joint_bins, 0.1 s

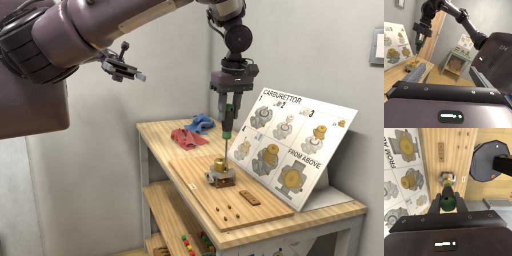R joints 121 37 -117 92 -74 27 63, 531 -178 233, 2 13 -99, -99 15 0, 32. L joints 13 68 -3 111 -63 63 -118, 391 178 327, -14 -99 -7, -94 11 33, 110. Torso joints 739. Base. Camera -20 -769 427, 56 78 -28, 81 -58 1

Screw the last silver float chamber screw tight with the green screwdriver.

127 130 132 132 127 121 173 0 128 128 128 128 128 128 128 255 128 128 128 128
